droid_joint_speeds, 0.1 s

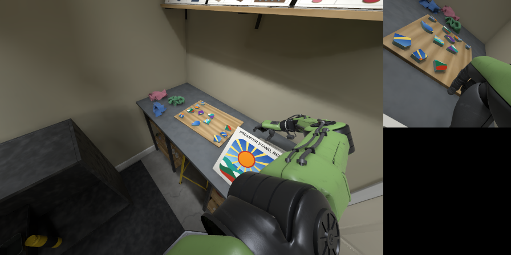R joints -44 78 36 55 75, 243 -729 104, 15 -2 -99, 99 6 15, 46, tips 15 5 124, 15 88 125, 6 44 75, -10 40 66. Torso joints 764. Base. Head -40 45. Camera 112 -57 704, 54 -45 -71, -64 -77 0

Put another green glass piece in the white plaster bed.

[0.76, -0.09, 0.01, -0.65, -0.28, 0.52, 0.000, 0.000, 0.000, 0.000, 0.000, 0.000, 0.000, 0.000, 0.000, 0.000, 0.000, 0.000, 0.000, 0.000, 0.000, 0.00, 0.00, 0.00]
